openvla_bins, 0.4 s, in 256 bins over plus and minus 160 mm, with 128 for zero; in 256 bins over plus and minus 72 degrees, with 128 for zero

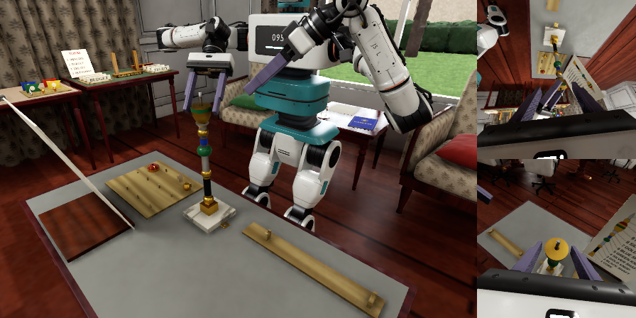R -104 -140 744, -17 96 -24, -97 -11 23, 74. L 45 -186 662, -66 48 58, -38 45 -81, 80. Camera 604, -1 -88 -48

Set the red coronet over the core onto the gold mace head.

132 112 156 128 128 128 148 128 128 128 128 128 128 158
